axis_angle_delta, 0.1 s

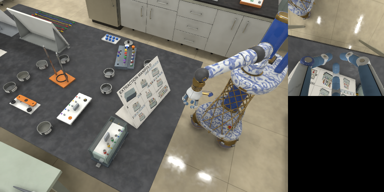R 658 -142 973, 1 0 -100, 100 3 1, 22, tips 0 -19 146, 16 10 147, -16 9 146. Base. Camera 1399 108 1924, -48 -41 -78, -68 73 4

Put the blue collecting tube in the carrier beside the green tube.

position: 0.1 0.0 -0.1; rotation: 0.75 0.67 -0.02 0.1; gripper: 2.1; thumb: 0.0 0.0 0.0; index: 0.0 0.0 0.0; middle: 0.0 0.0 0.0
base: -5.2 -0.2 1.4
